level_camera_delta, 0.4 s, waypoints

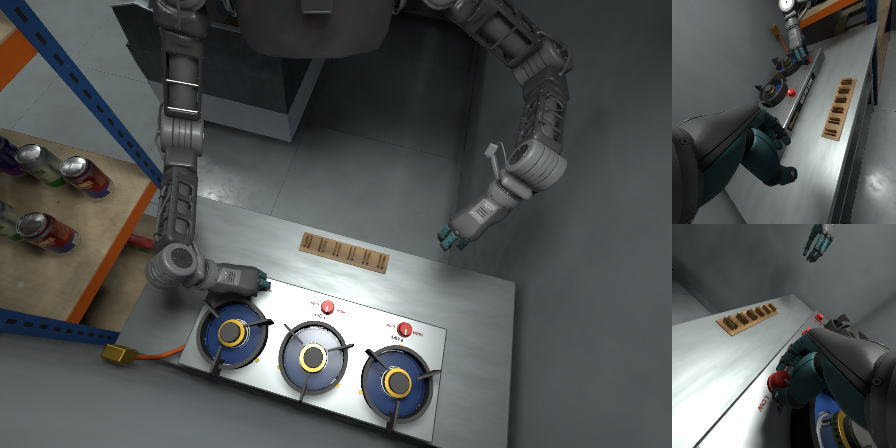R -173 818 201, 7 100 1, 100 -7 -4, 24, tips 14 26 124, 23 65 126, 6 65 125, -11 43 56. L 298 682 284, 8 100 -2, 81 -5 59, 36, tips 15 -22 124, 24 -72 126, 7 -72 126, -10 -40 66. Base. Camera 917, 4 91 41, 100 -4 0

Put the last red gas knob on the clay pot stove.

R500501500500500500513t501495500i500508500m500508500r500499505 L500500500500500500499t500501500i500500500m500500500r500500500 B500500500
